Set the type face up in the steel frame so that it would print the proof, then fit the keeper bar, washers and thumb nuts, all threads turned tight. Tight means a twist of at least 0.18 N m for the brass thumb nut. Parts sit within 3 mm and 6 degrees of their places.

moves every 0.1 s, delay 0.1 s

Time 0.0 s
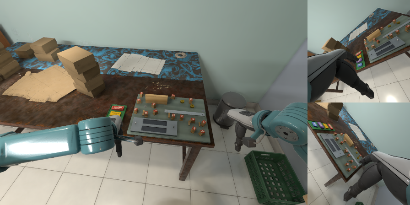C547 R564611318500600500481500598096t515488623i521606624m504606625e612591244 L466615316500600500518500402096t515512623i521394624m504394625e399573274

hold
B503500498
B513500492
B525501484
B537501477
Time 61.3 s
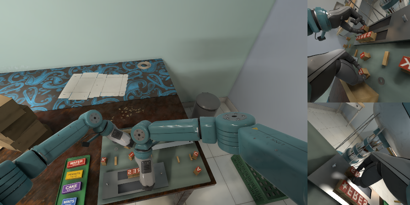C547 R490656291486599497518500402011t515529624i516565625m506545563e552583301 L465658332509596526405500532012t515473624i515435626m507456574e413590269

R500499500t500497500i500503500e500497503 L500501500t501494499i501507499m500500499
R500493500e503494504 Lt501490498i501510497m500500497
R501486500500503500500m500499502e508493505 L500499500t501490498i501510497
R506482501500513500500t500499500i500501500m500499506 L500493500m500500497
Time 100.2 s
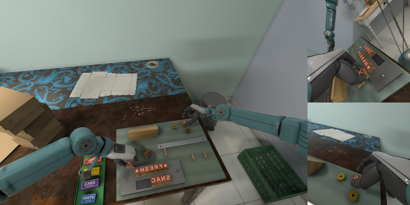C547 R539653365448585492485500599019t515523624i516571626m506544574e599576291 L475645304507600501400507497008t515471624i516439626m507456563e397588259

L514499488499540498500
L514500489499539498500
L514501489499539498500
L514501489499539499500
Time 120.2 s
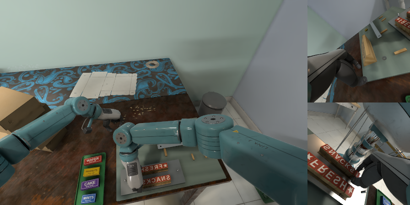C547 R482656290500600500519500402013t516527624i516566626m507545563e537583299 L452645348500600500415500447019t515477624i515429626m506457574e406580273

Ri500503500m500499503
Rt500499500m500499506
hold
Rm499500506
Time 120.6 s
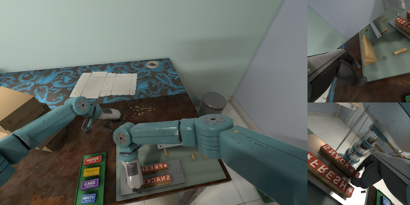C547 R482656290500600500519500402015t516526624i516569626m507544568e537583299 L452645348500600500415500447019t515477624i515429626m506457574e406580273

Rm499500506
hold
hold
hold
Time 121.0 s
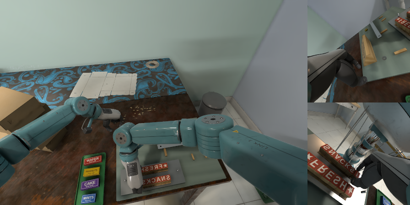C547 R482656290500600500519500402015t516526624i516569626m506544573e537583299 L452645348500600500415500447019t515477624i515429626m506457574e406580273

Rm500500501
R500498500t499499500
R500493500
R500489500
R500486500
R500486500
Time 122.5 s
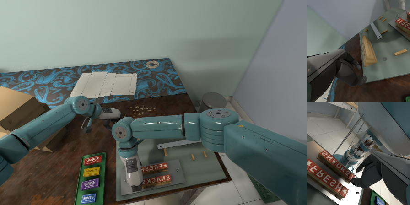C547 R484648290500600500519500402010t515529624i515564626m506544574e542579302 L452643347499600500416499446013t515473624i515434625m506457574e404578273

R538498527503500501500t500504500i501493500 L536486490498488503500t500497500i500504500
R547502533503500500500 L549494485497483503500t500496500i501505500
R552504535504500500500t500504500 L558502482496480504500t500496500i501505500
R552506535504500501500t500504500 L560508481495478504500t500496500i501505500
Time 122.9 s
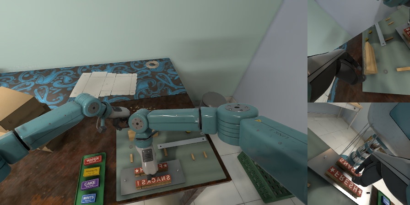C547 R500647302499600505518505402002t515533624i516557626m506544574e559577306 L469638342495600496428494431007t515469624i516439625m506457574e409579275

R552506535504500501500t500504500 L560511482495477503500t500496500
R551506535503500500500t500503499i500496498m500500499 L559513483495478503500t500496500i500502500
R551506535504500500500t500501500i500500499m501500500 L553519484495480503500t500498500i499500500e552511504
R551507535504500500500i500501500m500500501 L545524486496483502500t500497499i500504499m500500499e549509501
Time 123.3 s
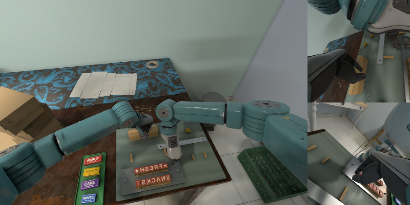C547 R522650317497599510518510402000t515537624i516554625m506544574e574574305 L494643335493599486453485413000t515465624i516443625m506457574e429585278

R552507535504500500500m500500501 L531527490497489501500t500499500i500501500m500499500e536505499
R551506535504500500500 L518525494499494500500t500498499i500502499m500500499e524501500
R550506535504500500500 L507519498500497500500t500495498i501505498m500500498e513501499
R547507533504500500500 L502513500t500500501i500499501m500500501e507502498
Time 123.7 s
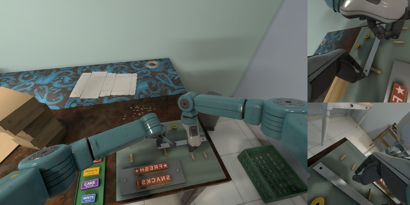C547 R547653334497599516518516403000t515537624i516557625m506544575e582571304 L505655331493598482467481408000t516462623i516446624m506456573e441586277

R539508526503500500500 L500507500t500500501i500500501m500500501e502502499
R529508520503500500500 Lt500497499i500503499m500500499
R516506511 Lt500501500i500498500m500500501
R507504504501500500500 Lm500500501
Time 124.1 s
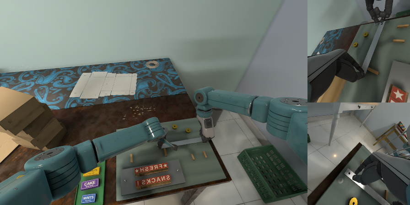C547 R559656343496598519518520404000t515537624i516557625m506544575e583571303 L506656331494598482467481408000t516461623i517447625m506456573e441586277

R501502501 Lm500500501
hold
hold
R500500500
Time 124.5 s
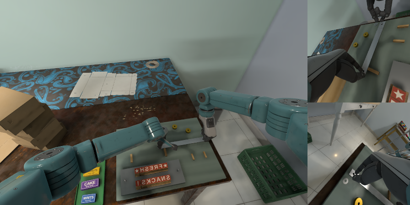C547 R560656344496598520518520404000t515537624i516557625m506544575e582571303 L506656331494598482467481408000t515463624i516443625m506456574e441586277

hold
hold
R499505501 L499505500
R499509501 L499510500
R499508501 L499509499
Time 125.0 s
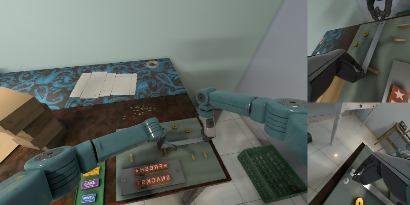C547 R560658344496598520518520404000t515537624i516557625m506544575e581573304 L505658331494598482467481407000t515463624i516443625m506456574e442587277

R500504501 L500505500
R500502500 L500503500
R500502500
Li499499501
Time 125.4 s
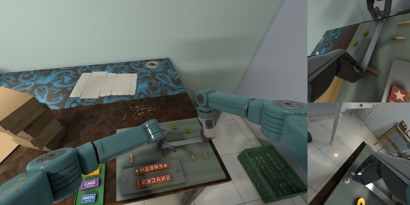C547 R560660344496598520518520404000t515537624i516556625m506544575e580573304 L505660331494598482467481407000t515463624i517445625m506456574e442587276

Li499498501
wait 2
R500501499 Li499497501
R500502497 Li499496501
R501501495 L499502501
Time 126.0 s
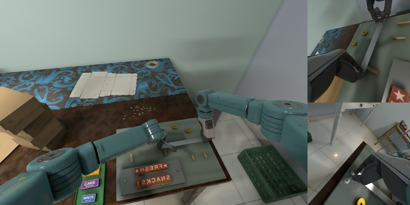C547 R560660344496598520518520404000t515537624i516555625m506544575e580573303 L505659331494598482467481407000t515463624i516445625m506456574e442587276

R501501493 Li499496501
R502501491i499502501 L500502502i499495501
R502501490i499503501 L500502502i499494501
R502501491 L499502502
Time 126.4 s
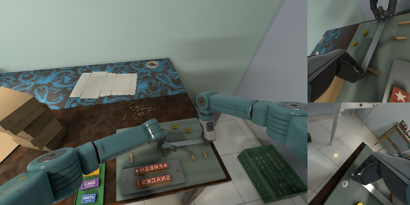C547 R560660340496598520518520404000t515537624i516554625m506544575e584573302 L505660332494598482467481408000t515463624i516446625m506456574e443587277

R501501491i499505501 L499502502499499500500i499493501
R501501491e507496499 L500502503i499493502
R501500491i499506502e507496499
R501500491499500500500 L500502502i498492502
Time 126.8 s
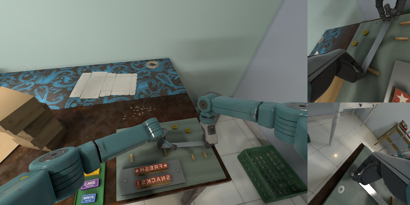C547 R561660337496598520518520404000t515537624i516555625m506544575e588572301 L505660332494598481468480407000t515463624i516446625m506456574e444587277

R501501491i499505502 L500502502i498492502
R501501492i499505501 L501502503i498491502
R501501492i499506501 Li498490503
R500502494
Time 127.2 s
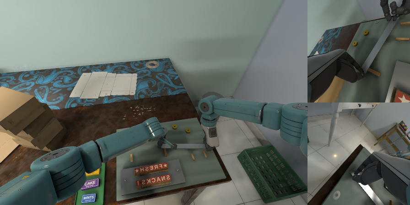C547 R561660333496598519518520404000t515537624i516555625m506544575e590572300 L506660333494598481468480407000t515463624i516446625m506456574e445587277

R500502496i499506501 L500502502i498489503
R500501498 L500502502
Li498488503
R500499500i499507502 L500500501i498487503
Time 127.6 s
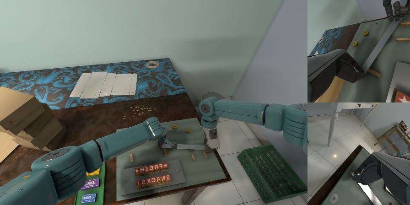C547 R561660332496598519518520404000t515537624i516556625m506544575e591572299 L506660333494598481468480407000t515463624i516446625m506456574e445586277

R500497500 L500498501
R500493501 L499494501i498488502
R500491501 L499491501
R500493501i500497499 Li499496500
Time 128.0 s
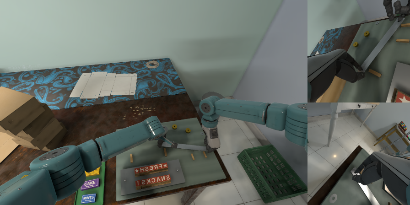C547 R561657332496598519518520404001t515537624i515562627m506544575e592570299 L506657333494598481468480407003t515463624i515434627m506456574e444586277

R500497500i501495499 L500498500i501506499
Li501509498
hold
Li501505499
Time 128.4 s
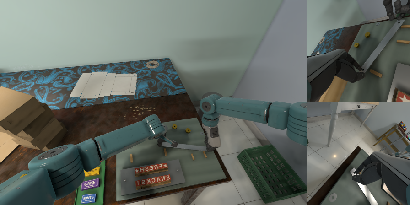C547 R561656332496598519518520404000t515537624i516557626m506544575e593570299 L506657333494598481468480407000t515463624i516442626m506456574e444586277

hold
hold
R500498500 L500495500
R500495500 L500491499
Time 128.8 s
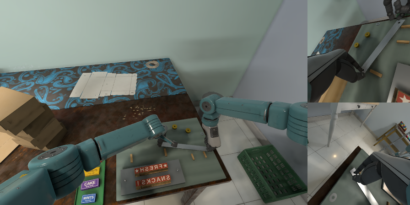C547 R561656332496598519518519404000t515537624i516557626m506544575e593570299 L506656333494598481468480407000t515463624i516444625m506456574e444586278

R500493500 L501493494
R500495500 L502497489
R500497500 L502500488
L502500491
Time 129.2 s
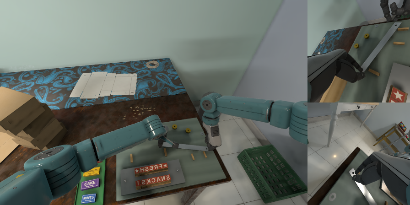C547 R561654332496598519518520404000t515537624i516557626m506544575e594569299 L506654329494598481468480407000t515463624i516444625m506456574e441587277

L501501495
L500500498
hold
hold
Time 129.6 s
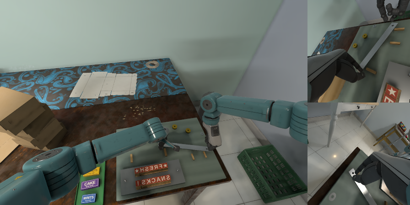C547 R561654332496598519518520404000t515537624i516557626m506544575e594569299 L507654328494598481468480407000t515463624i516444625m506456574e440587277

hold
Lt500501501i500497501
Lt499511503i498485503
Lt499528503i498475503
Lt500536500i498463499
Lt501533497i500471497
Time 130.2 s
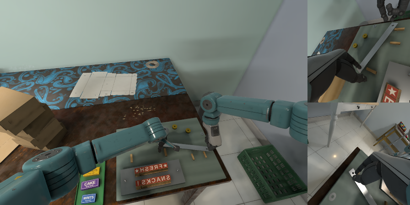C547 R561654332496598519518520404000t515537624i516557626m506544575e594569299 L507654328494598481468480407034t515487627i514419629m506456574e441587277

Lt501526496i501481497
Li501487497
Lt500508498
hold
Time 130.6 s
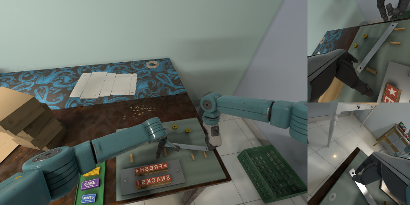C547 R561654332496598519518520404000t515537624i516557626m506544575e594569299 L507654328494598481468480407070t515512623i515396624m506456574e441587277

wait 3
Rt500496501i499506501
Rt499482503i498521503
Rt500465502i499531502
Rt501462499i499536498
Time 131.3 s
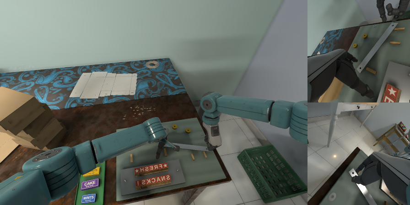C547 R561654332496598519518520404034t515513628i515582629m506544575e594569299 L507654328494598481468480407071t515512623i515396624m506456574e441587277

Rt501470497i500528496
Rt500481496
Ri501509497
hold
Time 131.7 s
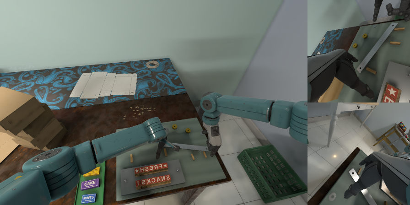C547 R561654332496598519518520404068t515490624i515602625m506544575e594569299 L507654328494598481468480407071t515512623i515396624m506456574e441587277

hold
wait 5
Rt500501500i499499500 Lt500493502i500502501
R500499500t500507501i500494500 L500499500t500488501i500508501
R500497500t500512501i500490500 L500497501501500500500t500485501i500512501
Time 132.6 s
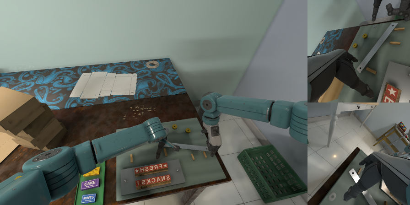C547 R561654332496598519518519404063t515492624i515596626m506544575e594569299 L507654328494598481468480407060t516504625i515402626m506456574e440587277

R500495500499501500500t500514500i500492499 L500496501t500488497i500512498
R500497499498503500500t500513495i500491491 L500497502502499501500t500490492i500511492
R501499499498504499500t500512488i500488484 L500498503502498501500t500488484i500512484
R501502499497505499500t501512484i501489484 L500500503503497501500t500490485i501511484
